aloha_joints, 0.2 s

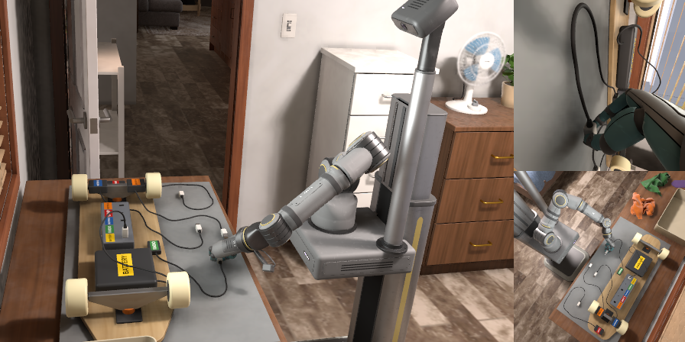R joints -89 50 -55 102 -24 46 49, 450 177 32, 0 -70 -71, 100 -1 0, 5, tips 12 24 104, 14 46 106, 5 38 53. Torso joints 460. Base. Camera 768 1495 842, -27 -88 -38, -96 26 8
[-1.558, 0.871, -0.953, 1.788, -0.411, 0.799, 0.854, 0.06, 0.012, 0.024, 0.104, 0.014, 0.046, 0.106, 0.005, 0.038, 0.053, 0.460, 0.000, 0.000, 0.000]

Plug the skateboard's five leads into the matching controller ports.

[-1.562, 0.717, -1.008, 1.835, -0.415, 0.756, 0.812, 0.00, 0.015, 0.043, 0.098, 0.017, 0.028, 0.098, 0.005, 0.038, 0.052, 0.460, 0.000, 0.000, 0.000]
